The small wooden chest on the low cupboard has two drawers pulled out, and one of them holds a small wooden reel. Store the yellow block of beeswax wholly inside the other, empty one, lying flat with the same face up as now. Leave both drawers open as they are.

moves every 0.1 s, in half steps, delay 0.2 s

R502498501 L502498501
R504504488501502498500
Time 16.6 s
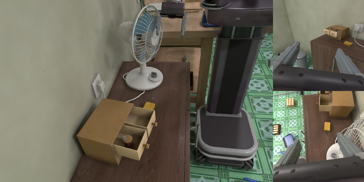C540 R522597450478573435403488519094e555489488 L619615399414507449452522585094e669546408

R509510471504504497500
R512524448505508496500e494510460
R514540423506514494500
R506556417508516493500 L500500500
R493564424509516491500e470544420
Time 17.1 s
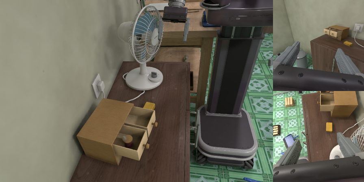C540 R524603438477576439404491525094e554492479 L620615399414507449452522585094e669546408

R477574433509516491500
R460580447509518491500
R447582463509518491500
R439582474509518491500
R434586483509518491500
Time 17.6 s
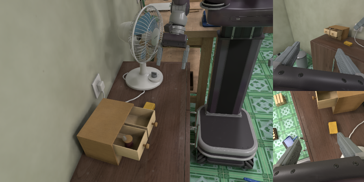C540 R516624421475583451408496539094e543508459 L619615399414507449452522585094e669546408

R434584487508518493500
R437584491510518494500
R444584495510516494500
R459566496507512495500
R475544500504510497500
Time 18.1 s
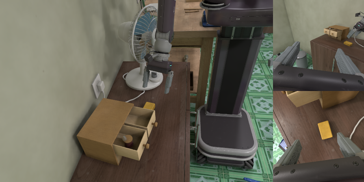C540 R499648417476589462415500553094e529530450 L619615399414507449452522585094e669546408

R487522502
R496506503500502500500
hold
hold
hold
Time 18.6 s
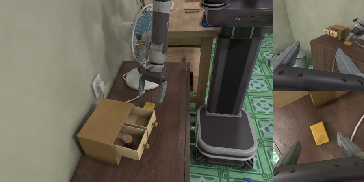C540 R496655416476591465418500557094e526536449 L619615399414507449452522585094e669546408

hold
hold
R503496504
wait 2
R502500501500500500495
R497512496
R493526492500502500488
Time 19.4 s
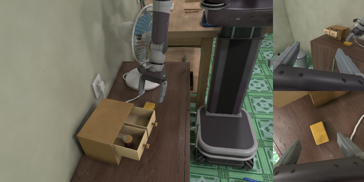C540 R496654416476591465418500557094e526536449 L619615399414507449452522585094e669546408

R487542486
R486552483502502501497
R490542485
R495524493
R498510499
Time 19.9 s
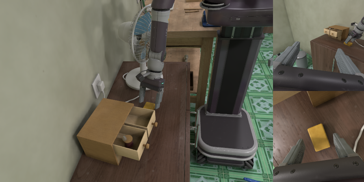C540 R493665413476591466418500558075e524547445 L619615399414507449452522585094e669546408

hold
hold
R500496500498500499463
hold
R502498501
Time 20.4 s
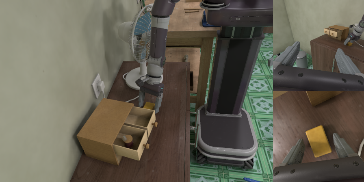C540 R492668412476591466418500558075e524549445 L619615399414507449452522585094e669546408

hold
hold
hold
R502478501499498502500
R504454500499496502500
R512426502500492500500
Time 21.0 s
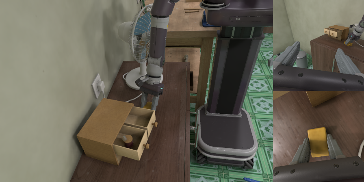C540 R492667412476591466418500558044e524548446 L619615399414507449452522585094e669546408

R518404501500488500500
R516394491500488500500
R512396477501486498500
R499416452501486498500
R487436427500488500500
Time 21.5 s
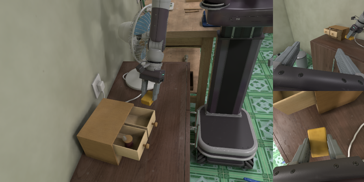C540 R495644411478590463414500550044e528525447 L619615399414507449452522585094e669546408

R482458420500488500500
R479476425500490500500
R474482425497492501500
R470484420497492501500
R472488421497492501500
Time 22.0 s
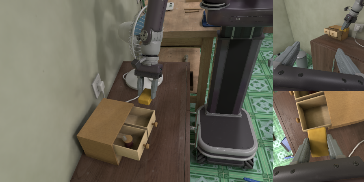C540 R491632392483591462409500540044e528521438 L619615399414507449452522585094e669546408

R478490440
R485492465498498504500
R493492483
hold
hold
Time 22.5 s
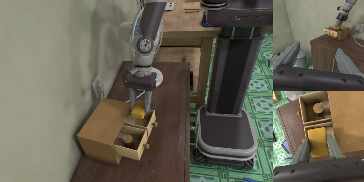C540 R485631376485591461407499536044e528528434 L619615399414507449452522585094e669546408

hold
R499504502
R496514500498500499500
R497522501
R499530502
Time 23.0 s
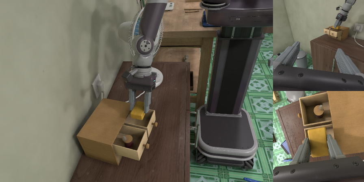C540 R485632376484591461407499536044e527530433 L619615399414507449452522585094e669546408

R501534503500502500500
R502536501
R502532501
R504532502
R503526504
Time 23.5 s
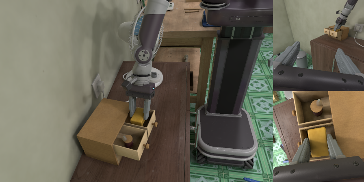C540 R484642376485591461407500537044e525538432 L619615399414507449452522585094e669546408

R502520501
R502512501
R504508502
R504506502
hold
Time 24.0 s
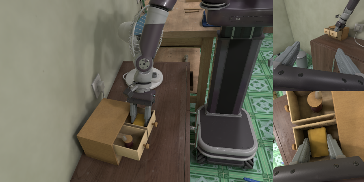C540 R484648376485591461407500537044e525543431 L619615399414507449452522585094e669546408

R501500503
hold
hold
R502500501500500500510
R502500501500500500505
hold
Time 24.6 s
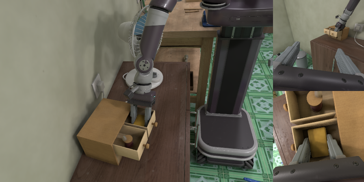C540 R484649376485591461407500537044e525544431 L619615399414507449452522585094e669546408

hold
R503494504
R504484505
R505470507
R506456510
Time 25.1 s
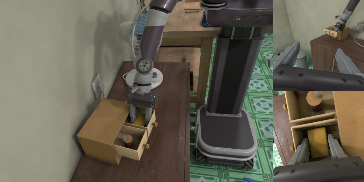C540 R484649376485591461407500537049e525543431 L619615399414507449452522585094e669546408

R506444514
R508430518
R512424520500498500540
R520424531500498500540
R529432543501500498540
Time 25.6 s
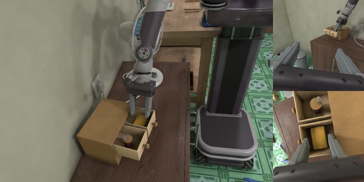C540 R485634379484590460407500537049e527527435 L619615399414507449452522585094e669546408

R534444548501500498512
R533458545
R525474534
R515486522
R509494512
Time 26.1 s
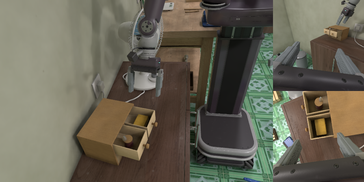C540 R492619389485590460407500536094e532511442 L619615399414507449452522585094e669546408

hold
hold
hold
hold
hold
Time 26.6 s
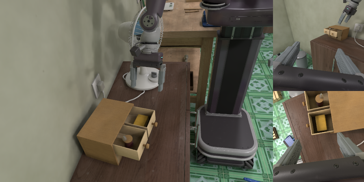C540 R494618391485591461407500536094e533510443 L619615399414507449452522585094e669546408

hold
hold
hold
hold
hold
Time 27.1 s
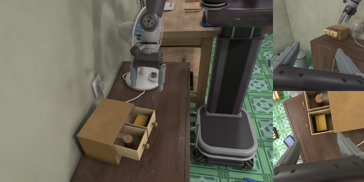C540 R494618391485591461407501536094e533510443 L619615399414507449452522585094e669546408

hold
hold
hold
hold
hold
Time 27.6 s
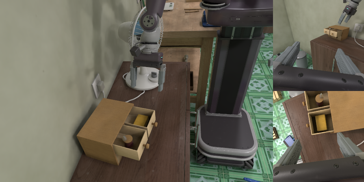C540 R494618391485591461407501536094e533510443 L619615399414507449452522585094e669546408

done
